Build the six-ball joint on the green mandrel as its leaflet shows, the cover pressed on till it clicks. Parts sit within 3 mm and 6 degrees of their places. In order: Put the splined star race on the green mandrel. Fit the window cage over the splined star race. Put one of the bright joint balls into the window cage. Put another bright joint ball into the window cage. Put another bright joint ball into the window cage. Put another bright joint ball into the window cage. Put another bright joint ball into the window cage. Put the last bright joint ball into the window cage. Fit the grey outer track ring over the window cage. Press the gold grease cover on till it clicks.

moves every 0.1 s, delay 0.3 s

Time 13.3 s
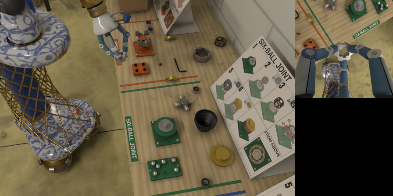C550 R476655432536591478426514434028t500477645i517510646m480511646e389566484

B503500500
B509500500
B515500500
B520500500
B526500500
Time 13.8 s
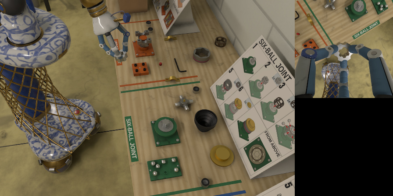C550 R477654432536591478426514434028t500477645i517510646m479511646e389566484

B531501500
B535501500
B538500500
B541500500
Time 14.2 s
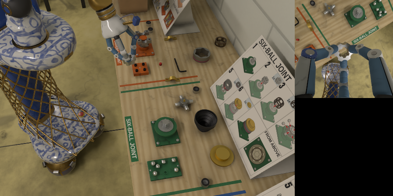C550 R485654427536591478426514434028t500477645i517510646m479511646e397566480

B543500500
B543500500
B545501500
B544501499
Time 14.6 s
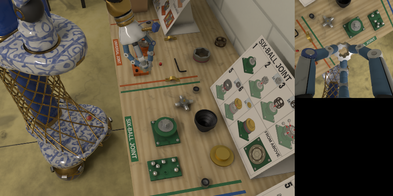C550 R501655418536591478426514434028t500477645i517510646m479511646e411566472

B542500499
B539500500
B536500500
B532500500
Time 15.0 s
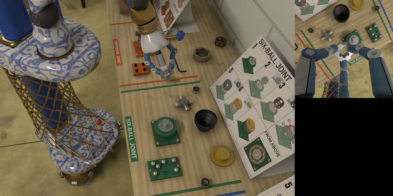C550 R518655409536591478426514434028t500477645i517510646m479511646e428566463

B528501500
B523501500
B518500500
B512500500
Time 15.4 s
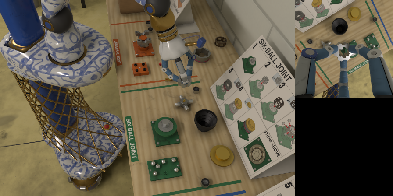C550 R531655401536591478426514434028t500477645i517510646m479511646e442566455

R499499500500500499500t499514494i485492492m519486489
hold
hold
hold
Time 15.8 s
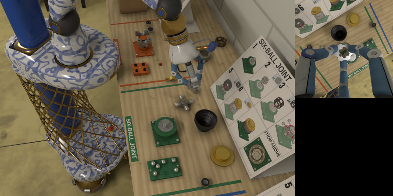C550 R537655398536591478426514434028t500477645i517510646m479511646e450566451

hold
hold
R493503497501500501500
R486509494501501502500
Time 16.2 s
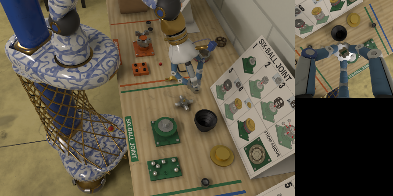C550 R537655398537590478426515434028t500477645i517510646m480511646e450566451

R479514490501501503500
R475519489502500504500
R474527488503500505500
R474535488502501506500
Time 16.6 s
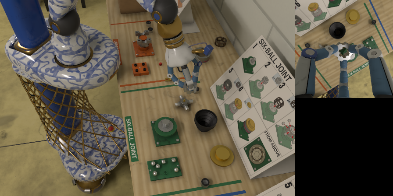C550 R533657397535591479425514435028t500477645i517510646m480511646e449566450

R478540490502501506500
R483540493502501506500
R489537496502501505500
R494531498502500504500
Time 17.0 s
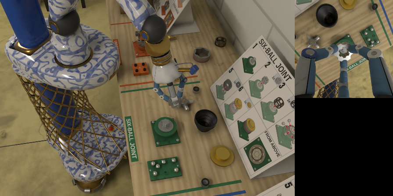C550 R521671391528594482424510436028t500477645i517510646m480511646e450567446

R497523499501500503500t499514494i486492492m520486488
R499517500501500502500
R500508501
R500502500
